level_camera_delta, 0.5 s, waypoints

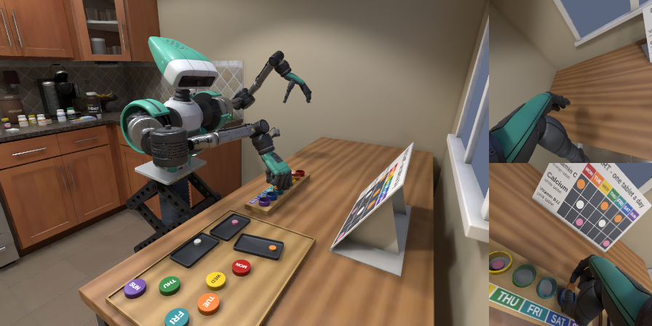R 116 408 855, -10 99 7, 78 13 -62, 6, tips 18 31 107, 18 61 108, 7 44 69, -10 41 61, -22 40 56. L 258 155 1334, 1 100 0, -100 1 1, 96, tips 15 12 123, 21 -106 124, 4 -106 125, -13 -107 122, -28 -104 102. Base. Camera 464, 0 34 94, 100 0 0

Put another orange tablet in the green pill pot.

R530505570501500500497t500502499i500496498m500500500r500499500l500500500 L500500500500500500500
